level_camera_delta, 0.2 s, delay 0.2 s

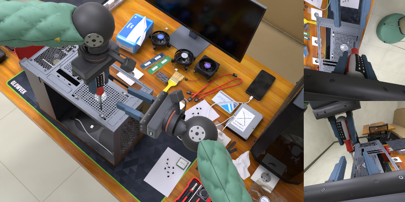R -4 706 441, -86 11 50, 51 0 86, 42. L -78 681 467, 0 100 1, -64 0 -77, 32. Camera 1139, 7 85 52, 100 -9 0

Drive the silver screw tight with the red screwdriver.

R500500500500500500500 L502504485500452500496
